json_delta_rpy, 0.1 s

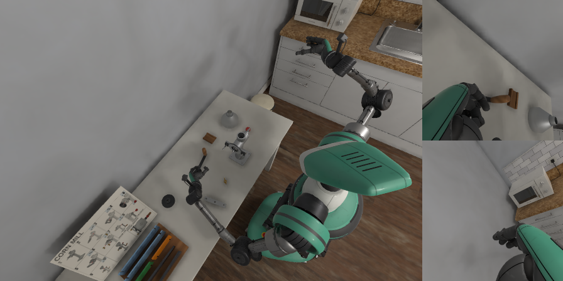R 404 -443 625, 96 6 -27, 6 -100 -2, 96, tips 15 -12 123, 21 106 124, 4 106 125, -13 107 122, -28 104 102. L 568 168 180, 6 -98 -21, -80 -17 57, 27, tips 16 -17 106, 16 -76 107, 6 -43 74, -10 -40 66, -22 -39 60. Base. Camera 157 447 1257, 38 -35 -86, -78 -62 -9

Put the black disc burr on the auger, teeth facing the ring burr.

{"left": {"position": {"x": 5.9, "y": 18.1, "z": -5.2}, "rotation": {"roll": 3.8, "pitch": 0.4, "yaw": 0.7}, "grip": 0.28}}
